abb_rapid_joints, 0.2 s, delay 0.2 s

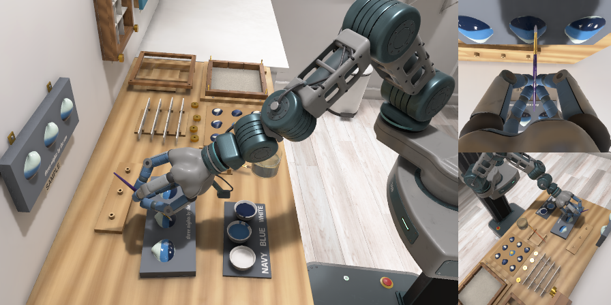R joints 51 -86 43 97 21 -11 -25, 731 115 109, 81 12 -58, 30 77 57, 12, tips 0 -15 157, 15 0 157, 0 16 157, -16 0 156. Torso joints 574. Base. Camera 563 620 670, 1 -77 -64, -99 -7 8
MoveAbsJ [51.1,-85.7,43.0,96.8,21.4,-10.6,-25.4], vmax, fine, tool0;
g_MoveTo 11.6;
Set_thumb [0.0,-14.9,156.8];
Set_index [15.4,0.0,156.7];
Set_middle [0.0,15.7,156.8];
Set_ring [-15.7,0.0,156.5];
Set_torso [573.8];
Set_base [0.0,0.0,0.0];

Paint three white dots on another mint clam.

MoveAbsJ [53.0,-87.5,41.8,97.4,21.2,-10.1,-25.8], vmax, fine, tool0;
g_MoveTo 0.0;
Set_thumb [0.0,-11.4,154.6];
Set_index [9.3,-2.0,153.8];
Set_middle [-1.0,11.6,154.8];
Set_ring [-9.5,-2.0,154.0];
